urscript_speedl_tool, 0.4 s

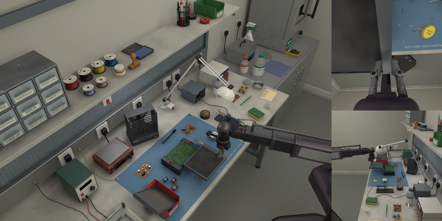R 261 1246 1004, 1 100 0, 65 0 76, 21. Camera 2223, -2 67 74, 100 3 0

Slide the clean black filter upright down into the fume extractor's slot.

speedl(in_tool([-0.001, 0.000, -0.103, 0.00, 0.00, 0.00]), a=5)
rq_move(254)
